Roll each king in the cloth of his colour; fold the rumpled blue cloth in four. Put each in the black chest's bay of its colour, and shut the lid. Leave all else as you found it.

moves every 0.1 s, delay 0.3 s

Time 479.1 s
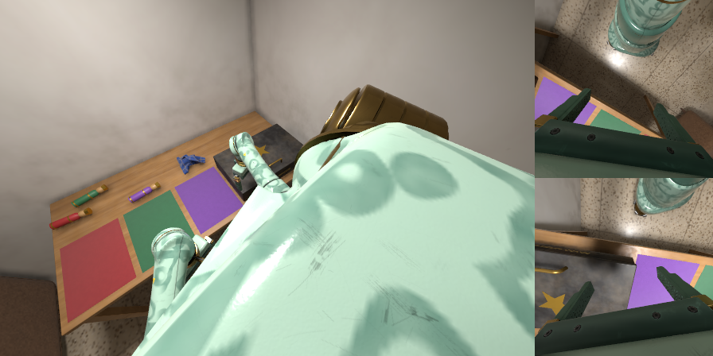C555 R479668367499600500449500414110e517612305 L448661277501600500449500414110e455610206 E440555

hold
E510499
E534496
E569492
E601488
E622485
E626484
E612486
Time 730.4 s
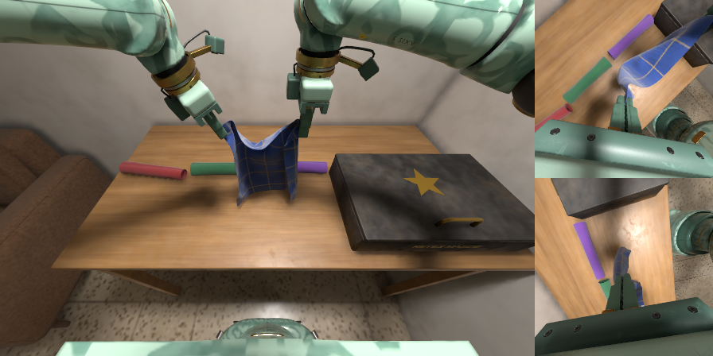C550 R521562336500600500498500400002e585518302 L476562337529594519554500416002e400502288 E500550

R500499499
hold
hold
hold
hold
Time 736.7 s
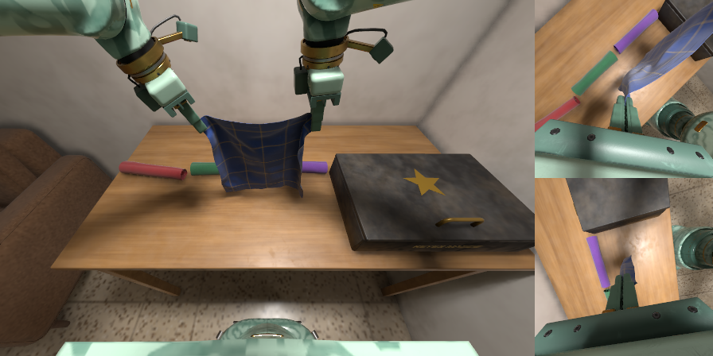C550 R528558336517598506498506400002e577492292 L466558336529594519554500416002e392505284 E500550

R504499498505501486500e480495499 L498499498
R504498499505501487500e483500502 L498499498
R504498499504501488500 L498500498
R502499499503500492500
R500499499501500497500
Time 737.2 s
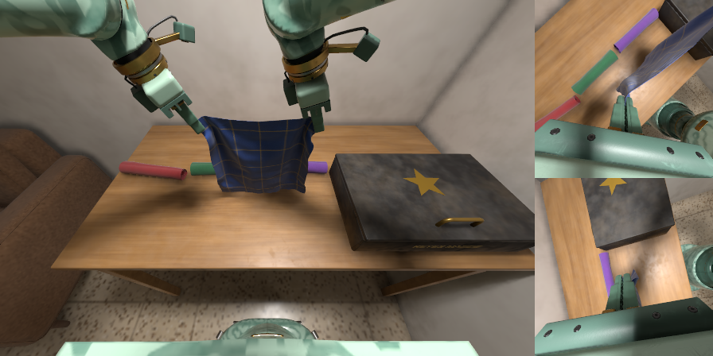C550 R530558336539591513498514401002e568489291 L465558336529594519554500416002e391505283 E500550

hold
hold
hold
hold
hold
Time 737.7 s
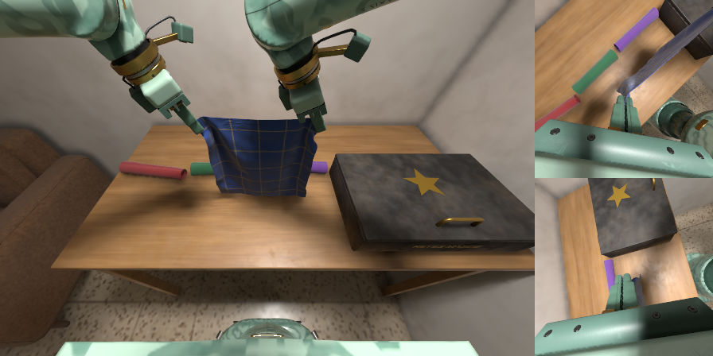C550 R531557336547587515499517402002e563488291 L464558336529594519554500416002e391505283 E500550

hold
hold
hold
hold
hold
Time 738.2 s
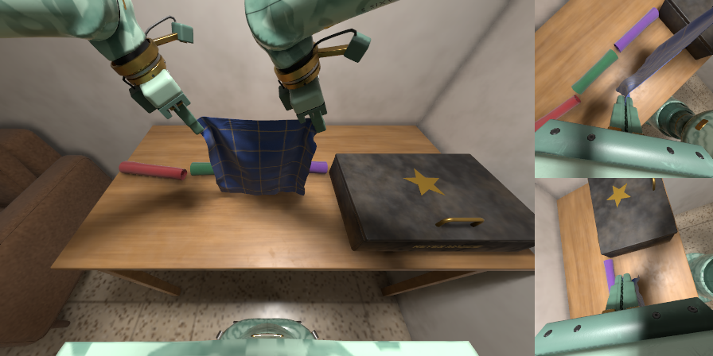C550 R531557336547587515499517401002e564488291 L464558336529594519554500416002e391505283 E500550

hold
hold
hold
hold
R500499508 L500498508
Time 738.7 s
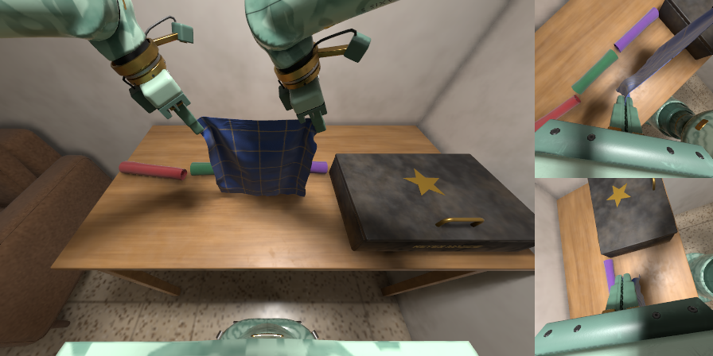C550 R531557336547587515499517401002e564488291 L464558336529594519554500416002e391505283 E500550

R500498516 L501498516
R500498519 L501498519e507509512
R500498518 L501498518e506510511
R500499515 L500498515e506507509
R500499513e499511507 L501499513e506505509
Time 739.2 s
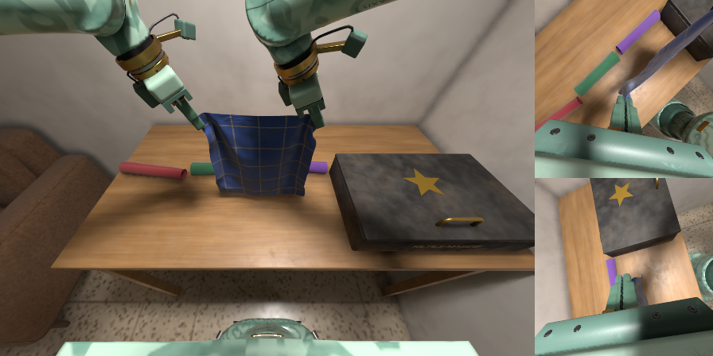C550 R531557340547587514499517401002e563490292 L465558340529594518554500416002e392506285 E500550

R500499510e501511507 L501500510e504507508
R500500508e501510506 L501500508e502506506
R500501506 L500500506e502505504
R500502504 L500501503
R500504503 L500505502
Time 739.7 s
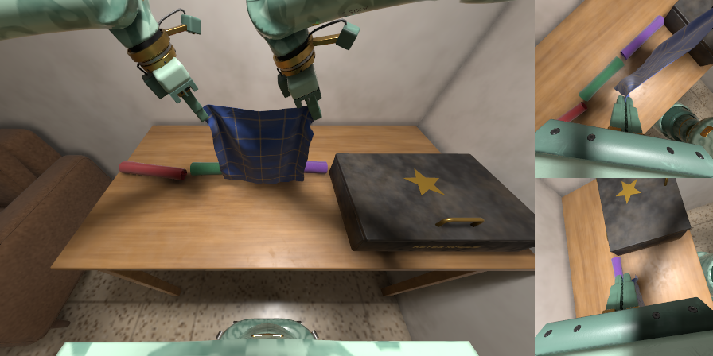C550 R531557348547587515499517401002e561495296 L465557347529594518554500416002e395510289 E500550

R500506502 L500506503
R500507501 L500507502
R500507500 L500507500
R500508499 L500508498
R500508497 L500508497
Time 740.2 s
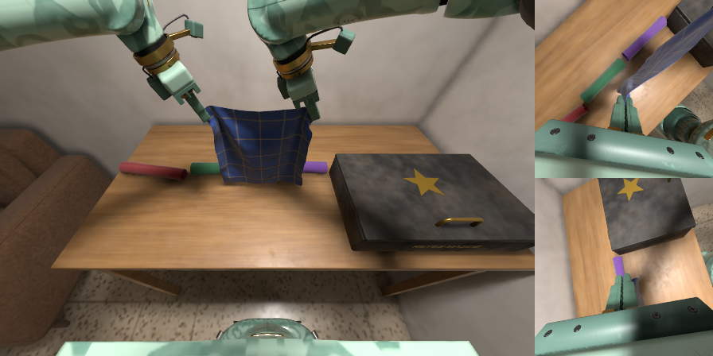C550 R531559350547587515499517401002e561498298 L465560350529594519554500416002e396512291 E500550

R500508494 L500508494
R500508492 L500508492
R500509491 L500509491
R500510491 L500510490
R500510490 L500511490
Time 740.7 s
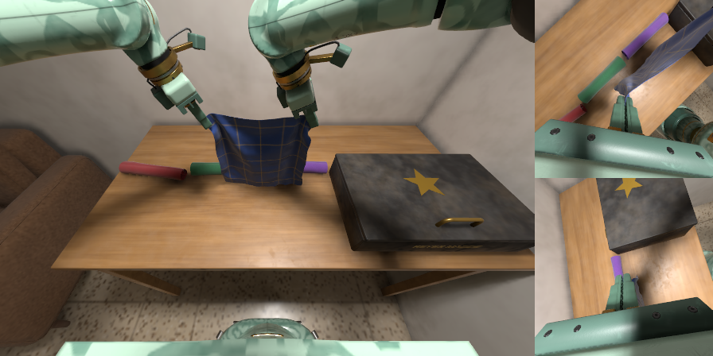C550 R531564349547587515499517402002e561499299 L465564348529594519554500416002e395515291 E500550

R500511488 L500511488
R500511486 L500511487
R500512485 L500512485e494501495
R500513485 L500513484
R501513485 L500513485500501500500
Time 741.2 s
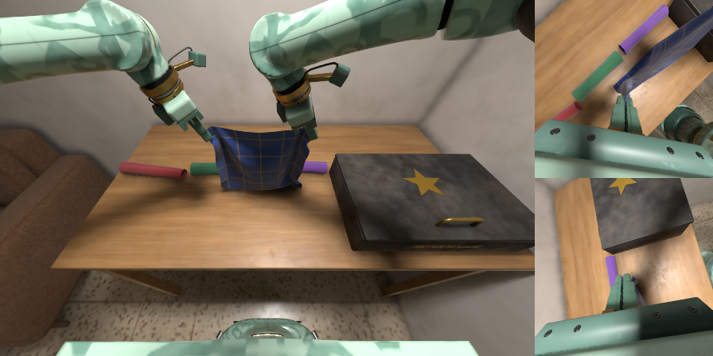C550 R531570343547587515499517402002e564500299 L465571343529594519554500416002e391518289 E500550

R500513485 L500514485
R500513485 L500513485
R500513485 L500513485
R500513484 L500513485
R500513485 L500513485
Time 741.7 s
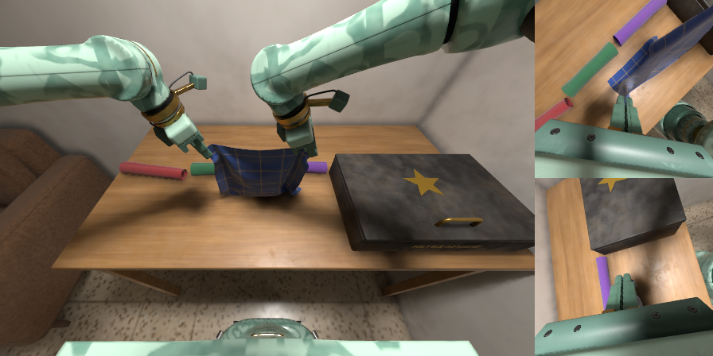C550 R531577336547587515499517402002e565500299 L465577335529594519554500416002e389519287 E500550

R500513485 L500514484
R500513484 L500513484
R500514484 L500513485
R500514484 L500514485
R500514484 L500514484
